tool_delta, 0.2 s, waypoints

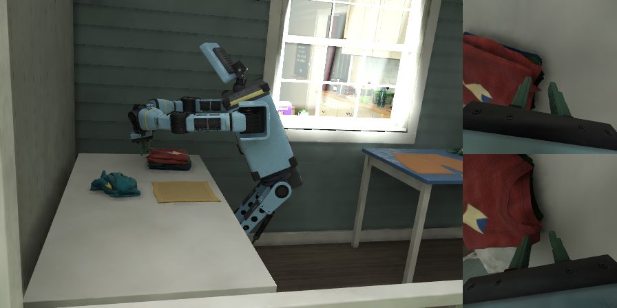R -435 624 2415, 25 97 -8, -96 23 -13, 34. L -419 624 2263, 22 97 11, -97 23 -11, 33. Base. Camera 1514, 2 26 97, 100 -8 0

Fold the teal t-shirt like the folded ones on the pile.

R500495479494500500502 L500495479494500501503 B500500500
